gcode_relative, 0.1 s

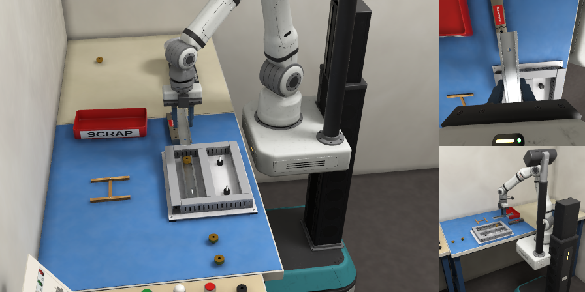R 402 192 970, 1 -1 -100, -100 1 -1, 34. Base. Camera 529 1731 1959, -12 -81 -57, -99 15 0

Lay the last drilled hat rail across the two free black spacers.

G91 G1 X-16.8 Y23.6 Z-3.6 A0.0 B0.0 C0.0 S0.2
